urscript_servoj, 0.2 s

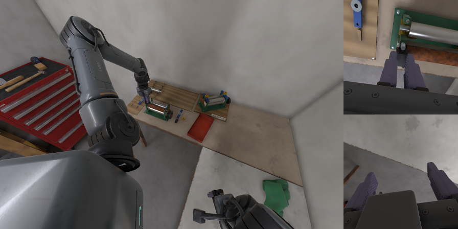R joints 135 0 -119 122 -43 25 -149, 319 24 243, 0 0 -100, 0 -100 0, 94. L joints 36 125 -91 99 -38 21 -49, 71 720 125, 0 0 -100, 84 -55 0, 17. Torso joints 643. Base. Head 82 52. Camera 171 74 754, 9 61 -79, 99 -14 0
servoj([2.3505, -0.0043, -2.0745, 2.1235, -0.7533, 0.4299, -2.6074]) # right
rq_move(0) # right
servoj([0.6252, 2.1783, -1.5888, 1.7276, -0.6603, 0.3611, -0.8557]) # left
rq_move(208) # left
set_torso([0.643])
set_base([0.000, 0.000, 0.0000])
set_head([1.4257, 0.9115])

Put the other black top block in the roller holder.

servoj([0.6050, 2.2311, -1.5455, 1.7404, -0.6901, 0.4040, -0.8691]) # left
rq_move(255) # left
set_base([0.000, 0.000, -0.0003])
set_head([1.4235, 0.9116])
